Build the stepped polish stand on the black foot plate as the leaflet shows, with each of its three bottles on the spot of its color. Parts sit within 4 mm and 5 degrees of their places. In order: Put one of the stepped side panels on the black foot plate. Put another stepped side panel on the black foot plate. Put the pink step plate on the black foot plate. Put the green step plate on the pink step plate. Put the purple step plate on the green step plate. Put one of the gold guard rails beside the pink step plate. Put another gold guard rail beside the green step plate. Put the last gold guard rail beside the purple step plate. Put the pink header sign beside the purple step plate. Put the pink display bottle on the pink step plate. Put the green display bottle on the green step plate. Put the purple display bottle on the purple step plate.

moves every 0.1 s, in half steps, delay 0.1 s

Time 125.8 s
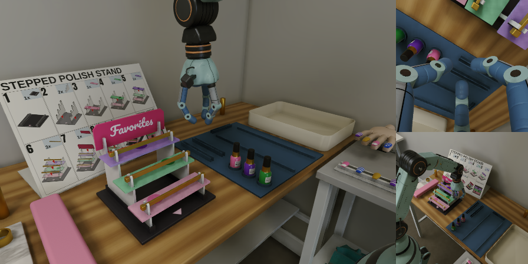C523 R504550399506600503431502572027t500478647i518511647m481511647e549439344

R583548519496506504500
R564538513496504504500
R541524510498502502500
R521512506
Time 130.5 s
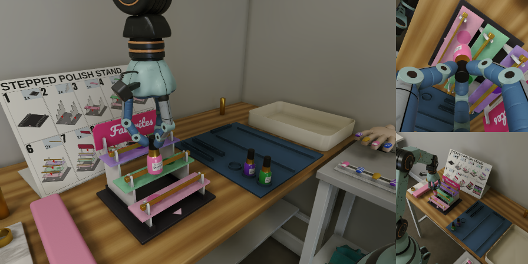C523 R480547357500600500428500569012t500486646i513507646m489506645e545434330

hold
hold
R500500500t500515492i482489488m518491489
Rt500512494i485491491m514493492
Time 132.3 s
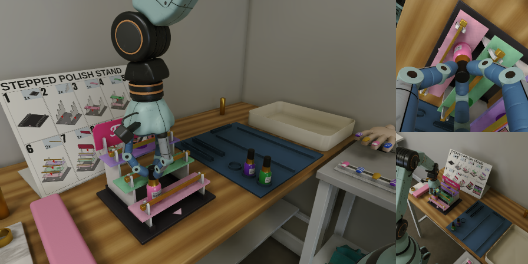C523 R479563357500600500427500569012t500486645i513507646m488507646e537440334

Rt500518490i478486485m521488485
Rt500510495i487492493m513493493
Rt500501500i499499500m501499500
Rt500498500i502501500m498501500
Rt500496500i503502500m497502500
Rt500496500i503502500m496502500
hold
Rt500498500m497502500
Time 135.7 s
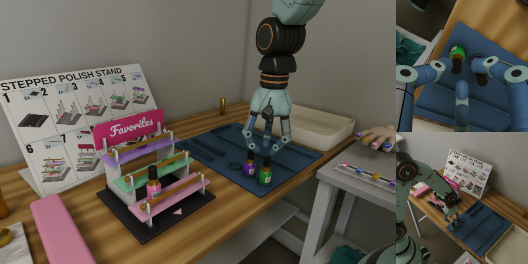C523 R543563385500600500434500575027t500478647i519511646m481511646e563431337

R520528520500498500500
R518536518
R511534509
R504528504
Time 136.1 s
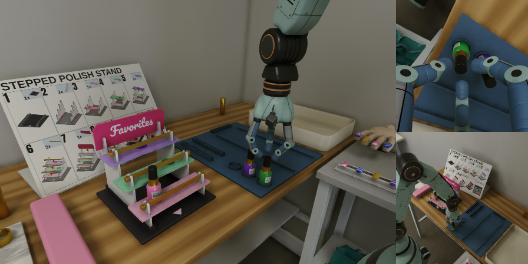C523 R546569388500600500433500574027t500478647i519511646m481511646e562434342

R502522500
R500512500
hold
hold
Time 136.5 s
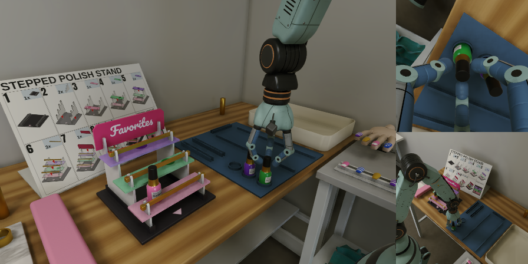C523 R546573388500600500433500574027t500478647i519511646m481511646e561436346

Rt500506500i497498501m503498501
hold
Rt500506499i496498500m504498500
Rt500502500
Rt500508497i490494495m510494495
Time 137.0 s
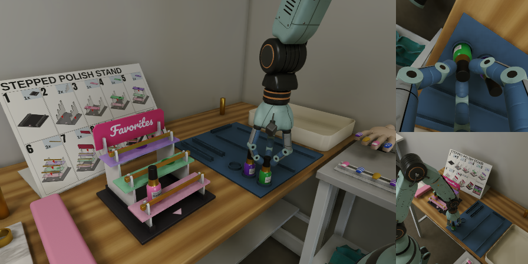C523 R546573388500600500433500574019t500484647i516509647m484509647e561436346

Rt500516492i480488488m520488488
Rt500517491i479488487m520488487
Rt500514492i482489488m517490489
Rt500513493i483490490m516491491
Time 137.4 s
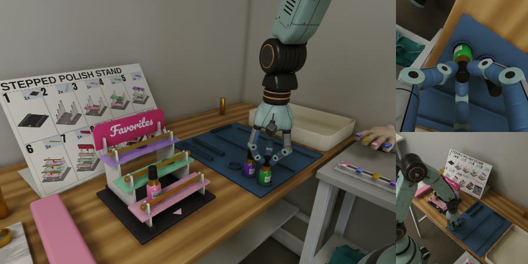C523 R546573388500600500433500574012t500487646i513508646m488507645e561436346

hold
hold
R498470500m516491490
R492440499
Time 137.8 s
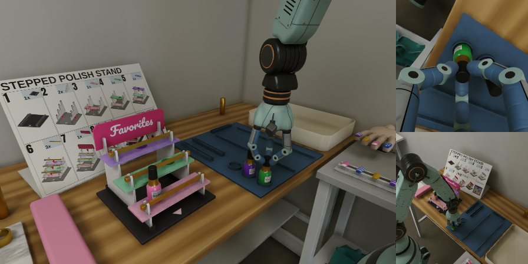C523 R546572388500600500433500574012t500487646i513508646m488507645e561436346

R471424495500498500500
R447420494t500514492i482489488m517491489
R425428492498498500500t500516491i480488487m519490488
R414444489498498500500
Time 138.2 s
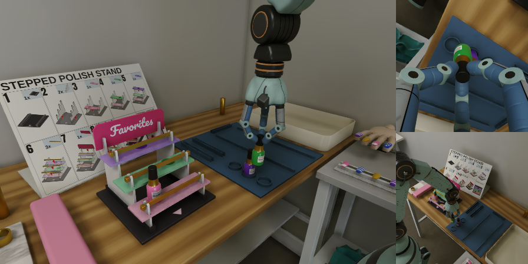C523 R538556387500600501432499574012t500487646i513508646m488507645e564430335

R406452488500498500500
R404460488500496500500
R400466489
R400470489500496502500
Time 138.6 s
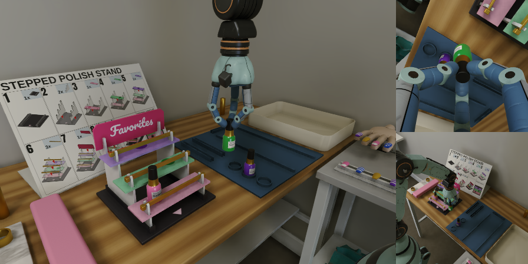C523 R518546384501600501431500572012t500487646i513508646m488507645e562430331

R400472489
R400476489498498500500
R400482489498496500500
R408490488
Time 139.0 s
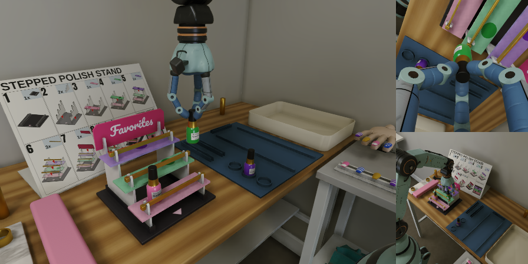C523 R496540382501600500429500571012t500487646i513508646m488507645e554433334

R435504491500498502500
R463514496
R484512498
hold
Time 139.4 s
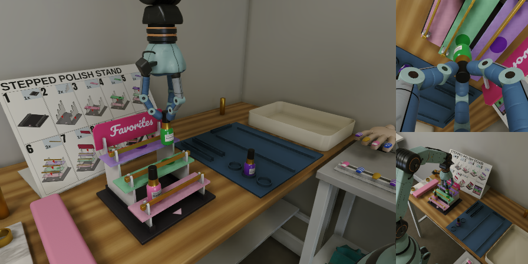C523 R483541380501600500428500570012t500487646i513508646m488507645e546437337

hold
hold
R500500502
hold
hold
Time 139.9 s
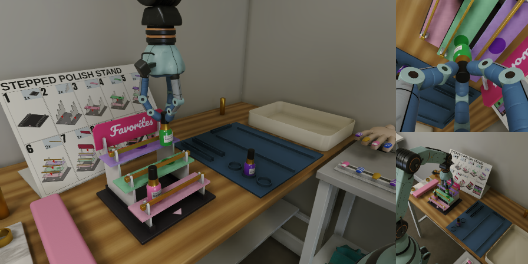C523 R483541380500600500428500570012t500487646i513508646m488507645e545437337

hold
R502518500
R504536500500498498500
R504542500
R502538500
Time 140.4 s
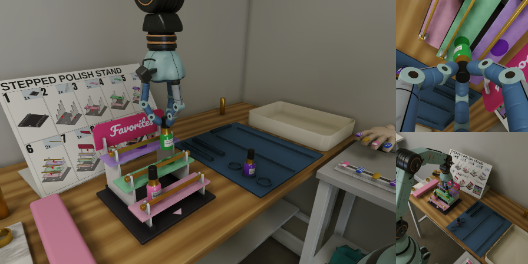C523 R483545380501600500428500569012t500487646i513508646m488507645e544438338

R500528500
R500520500i480487486
R502516500
R500514500
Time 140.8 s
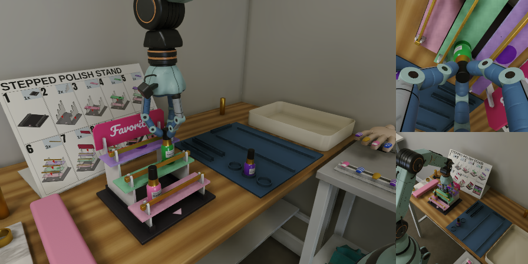C523 R483552380501600500428500569012t500487646i513508646m488507645e541440340

R500508500
hold
Ri479487486m520490487
Rt500517491
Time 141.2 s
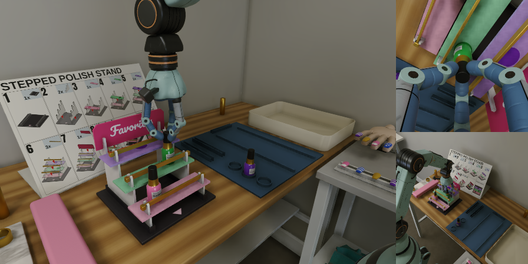C523 R484553381501600500428500569013t500486646i513508646m488507645e541441340

Rt500513493i484490490m516492491
Rt500504498i494496497m505497497
Rt500499500i501500500m499500500
Rt500497500i503501500m497502500
Rt500495500i504502500m496502500
Rm497502500
Rt500497500
Rt500498501m498501501
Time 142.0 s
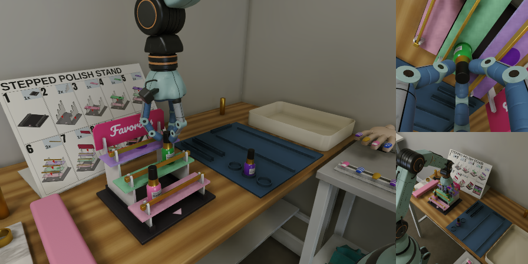C523 R483554381501600500428500569021t500482646i517509646m484509645e541441340

Rt500498501i501501501m498501501
Ri501501501m498501501
Rt500499500
Rt500499500
hold
R500496500
R502474500
R510454503i501500500
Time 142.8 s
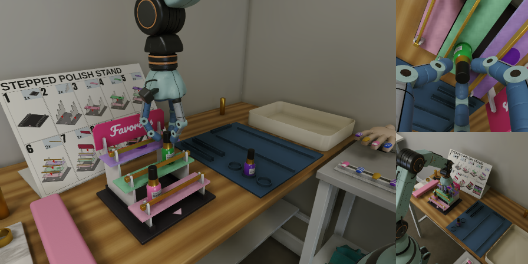C523 R483553380501600500428500569027t500478647i518511647m482510646e541440340

R542460512500502500500
R573480520500504500500
R589504526500504500500
R589522526500504500500
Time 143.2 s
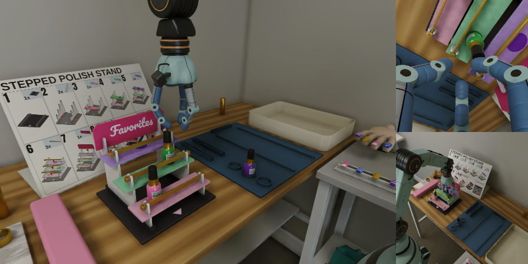C523 R492546383501600500429500570027t500478647i519511647m482510646e548436337

R589532524500504500500
R587534525500504500500
R585538523500504500500
R585540523502504500500
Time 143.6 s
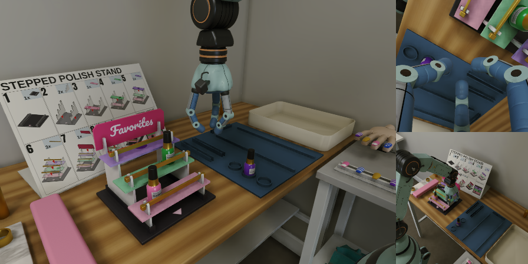C523 R509551388500600500430500572027t500478647i519511647m482510646e555434338

R581538521502504498500
R573536520500504498500
R554528516500504500500
R535520510
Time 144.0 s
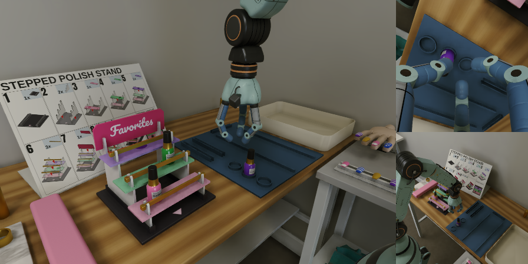C523 R527559392500600500433500574027t500478647i519511647m482510646e558434342

R519510504
hold
hold
hold
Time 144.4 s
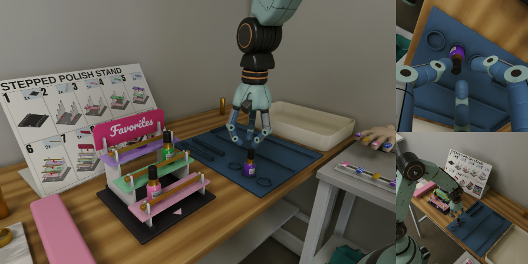C523 R534563394500600500434499575027t500478647i519511647m482510646e559435343

R511514511500498500500
R520530520500496500500
R520538518
R511536509500498500500
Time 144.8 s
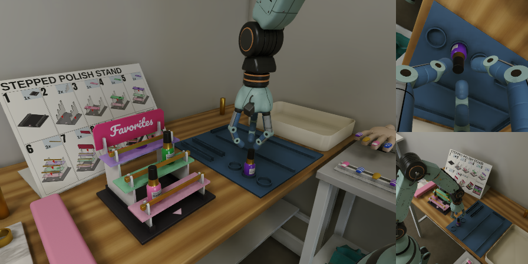C523 R535565396500600500433499574027t500478647i519511647m482510646e559437346

R506530501
R502522500
hold
hold
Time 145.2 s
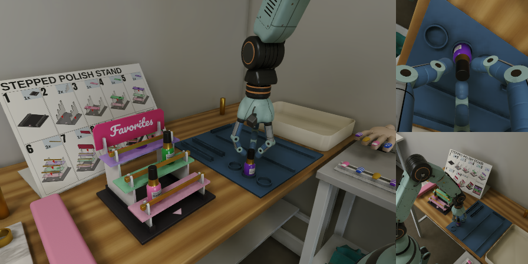C523 R538573398500600500432500573027t500478647i519511647m482510646e557440351

R500500500
hold
Rt500505500i495498500m504498500
hold
Rt500505500i495498500m504498500
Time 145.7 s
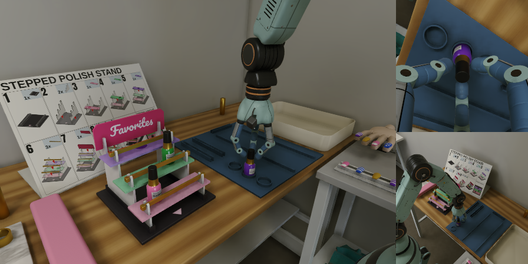C523 R538573398500600500432500573026t500479647i519510647m482510646e557440351

hold
Rt500508496i490494494m510494495
Rt500517491i480488487m520489488
Rm519489488
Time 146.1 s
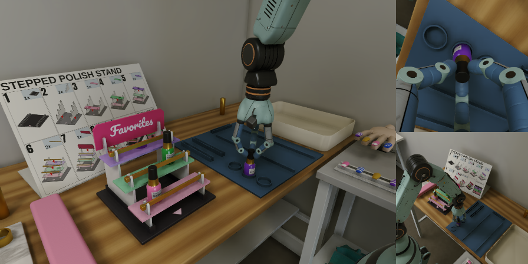C523 R538573398500600500432500573015t500485646i514508646m486508646e557440351

hold
Rt500515492i480488488m519489488
hold
Rt500516492i480488487m520489487
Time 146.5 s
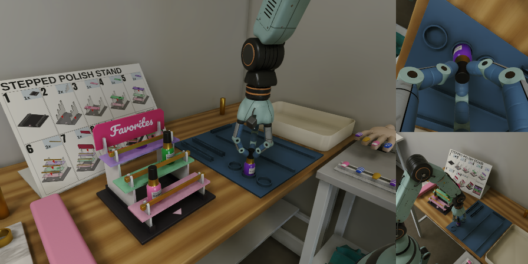C523 R538573398500600500432500573012t500486645i512508645m488507645e557440351

R498494500
R490470499
R477444496
R453430489
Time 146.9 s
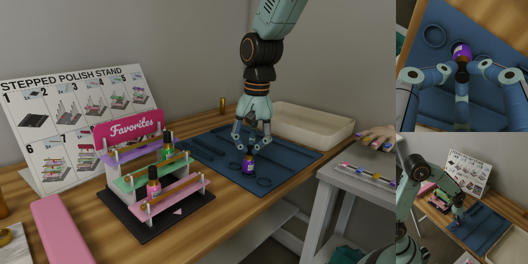C523 R536569398500600500432500573012t500486646i512508646m488507645e557439349

R428428484500498500500
R416430483t500517490i478487485m521488485
R414432483500498500500
R414432483500498500500t500516491i479487486m521489486
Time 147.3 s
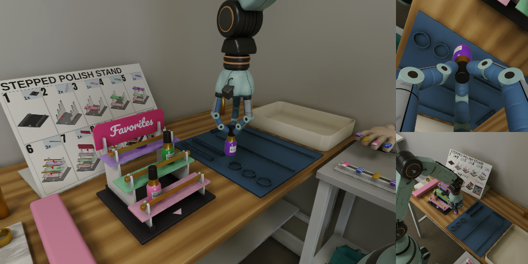C523 R521553394500600501431499573012t500486646i512508646m488507645e558434340

R411432482
R411434482498498500500
R411436482498496500500
R411438482
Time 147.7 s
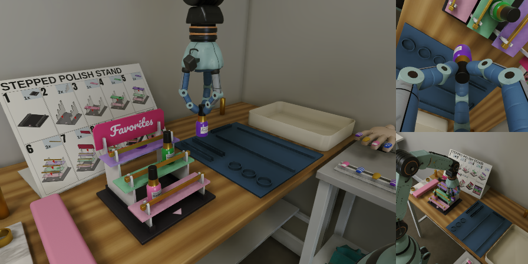C523 R502539390501600501430500572012t500486646i512508646m488507645e555433336

R407440482500498502500
R405448480500498502500
R403458478
R405488480500498502500
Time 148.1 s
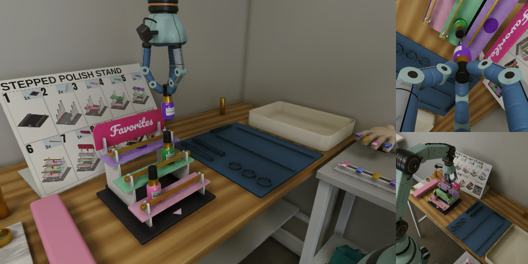C523 R481526386500600501429500570012t500486646i512508646m488507645e548435336

R414516483
R447534490500498500500
R479538496
R498526498
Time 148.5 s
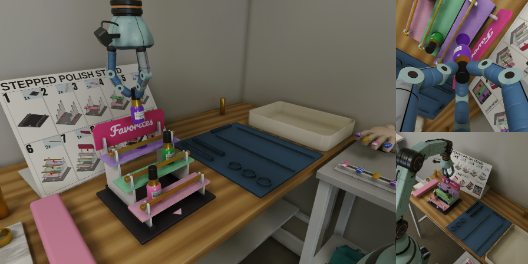C523 R466530383501600501428500570012t500486646i512508646m488507645e537442339

R500510500500500502500
R500502500
hold
hold
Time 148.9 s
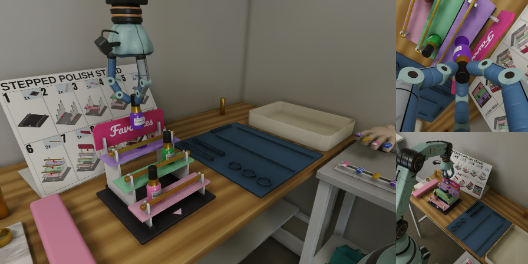C523 R466532383500600501428499570012t500486646i512508646m488507645e536443339

hold
R500518502500498500500
R502538504498496500500
R502544502498496500500
R500536500
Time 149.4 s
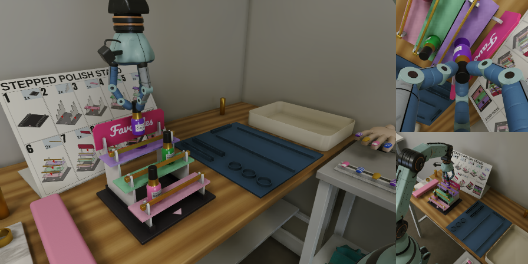C523 R467537383500600500427500568012t500486646i512508646m488507645e536443340

R500526500
R500520500
R500518500
R500514500
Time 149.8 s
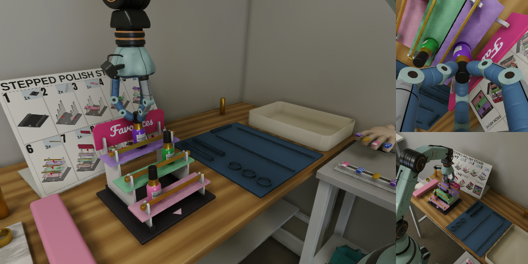C523 R466543383500600500427500568012t500486646i512508646m488507645e534445341

hold
R500502500
R500500500
hold
Rt500513493i483489489m517491490
Rt500504498i494496497m506497497
Rt500499500i501500500m499500500
Rt500497500i503502500m497502500
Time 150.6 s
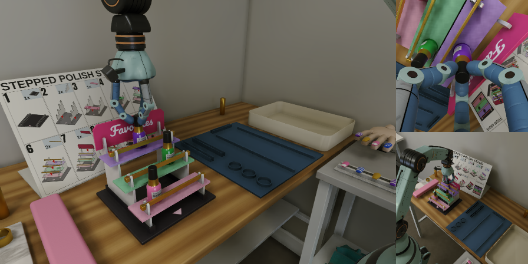C523 R466545383500600500427500568013t500486646i513508646m488507645e534446342

Rt500496500i504502500m496502500
hold
Rt500497500
Rt500497500i502501500m498501500
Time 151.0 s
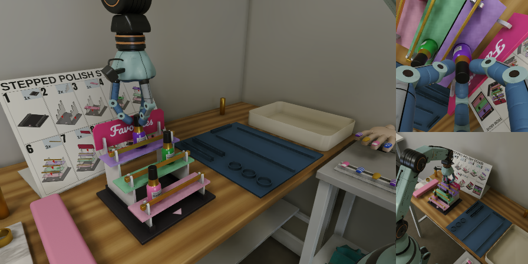C523 R466545383500600500427500568022t500481646i517510646m483509646e534446342

Rm498501501
Rt500498501m498501501
Ri501501501
hold
Rm499501500
R500496498t500494500i505503500m495503500
R502474496t500482500i515508500m484509500
R507454487500502500500t500475500i522512500m478513500
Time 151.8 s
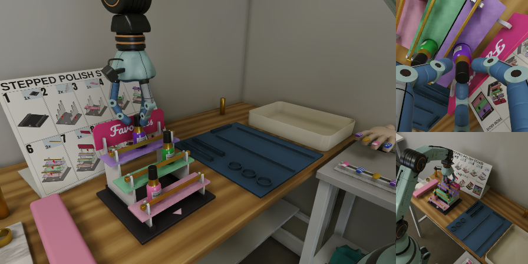C523 R466544383500600500427500568028t500478647i519511647m481511646e534445341

R518452462500510500500
R529460434500516500500
R535472418500518500500
R537482413500520500500
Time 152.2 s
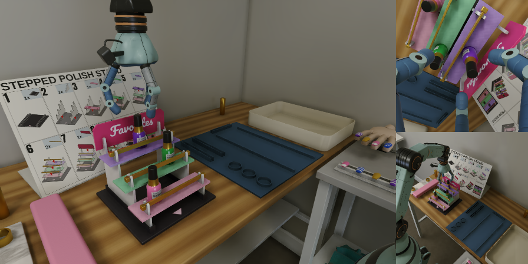C523 R470535375499600501431499572076t500453647i540523647m460523647e540439336

R535488418500520500500
R534492426498518498500
R526496443498512498500
R516498462500508500500
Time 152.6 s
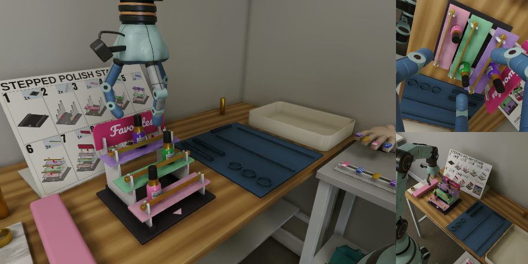C523 R477532359499600501441498581079t500452647i541523647m459524646e550432327

R508500481
hold
R500500500498500498500
hold
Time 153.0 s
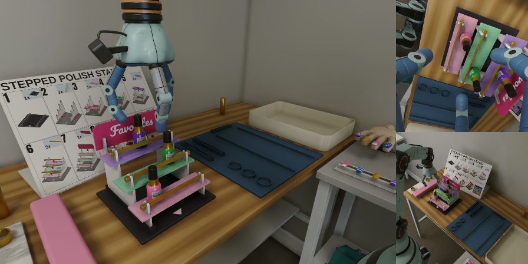C523 R480532352499600501445498584079t500452647i541524647m459524646e553430325

hold
hold
hold
hold
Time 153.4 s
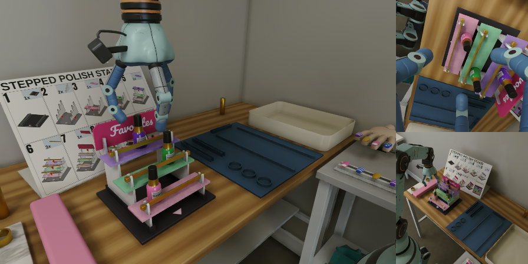C523 R480532352500600501445499584079t500452647i541524647m459524646e553430325

hold
hold
hold
hold
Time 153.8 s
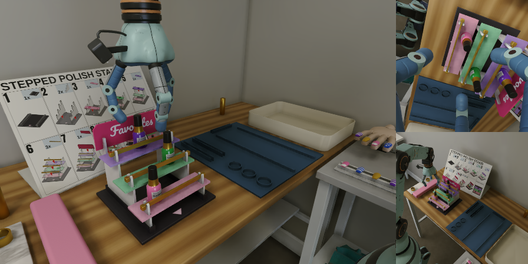C523 R480532352500600501445499584079t500452647i541524647m459524646e553430325

hold
hold
hold
hold
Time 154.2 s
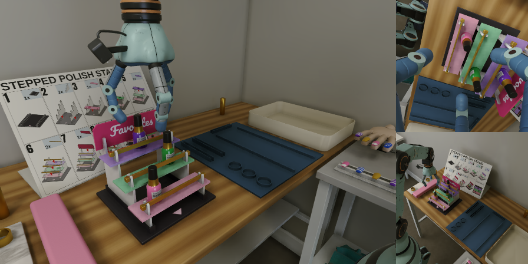C523 R480532352500600501445499584079t500452647i541524647m459524646e553430325

done
